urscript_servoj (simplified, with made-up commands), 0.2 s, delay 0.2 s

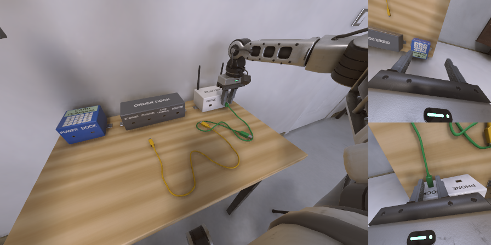R joints 115 55 -120 76 -74 85 -164, 503 -395 48, 0 0 -100, -1 100 0, 29. L joints 142 20 -128 52 136 -109 24, 488 222 321, 0 0 -100, -2 100 0, 82. Torso joints 253. Base. Head -22 40. Camera 119 -32 336, 71 -28 -64, -37 -93 0
right: servoj([2.0113, 0.9608, -2.0994, 1.3228, -1.2945, 1.4798, -2.8662])
right: rq_move(188)
left: servoj([2.4784, 0.3575, -2.2425, 0.9084, 2.3774, -1.8979, 0.4123])
left: rq_move(65)
set_torso([0.253])
set_base([0.000, 0.000, 0.0000])
set_head([-0.3799, 0.7005])

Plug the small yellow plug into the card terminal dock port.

right: servoj([2.1906, 1.1171, -2.0703, 1.5944, -1.3140, 1.6326, -2.7303])
left: servoj([2.4345, 0.3955, -2.1338, 1.2851, 2.3562, -1.6733, 0.7616])
left: rq_move(127)
set_torso([0.254])
set_base([0.000, 0.000, 0.0007])
